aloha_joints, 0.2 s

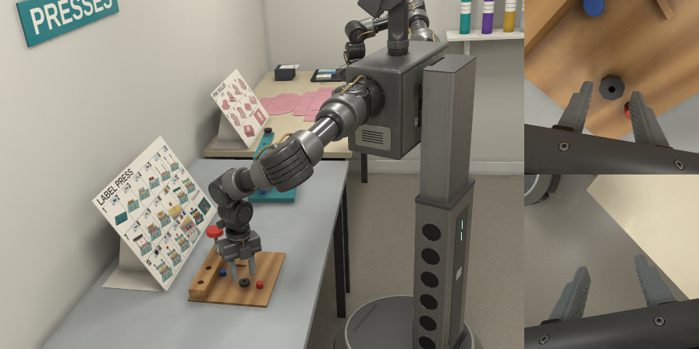R joints 121 61 -129 107 -75 10 50, 461 -470 991, 0 0 -100, 99 -13 0, 52. L joints 92 101 -121 110 -63 -10 68, 231 612 828, 0 1 -100, -48 -88 -1, 42. Torso joints 755. Base. Camera -687 1573 1759, 58 -69 -43, -79 -61 -9
[1.613, 1.761, -2.118, 1.923, -1.092, -0.183, 1.187, 0.39, 2.108, 1.061, -2.248, 1.862, -1.310, 0.182, 0.871, 0.47, 0.755, 0.000, 0.000, 0.000]

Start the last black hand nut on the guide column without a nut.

[1.590, 1.737, -2.166, 1.895, -1.013, -0.177, 1.142, 0.39, 2.107, 1.059, -2.248, 1.860, -1.310, 0.182, 0.870, 0.47, 0.755, 0.000, 0.000, 0.000]
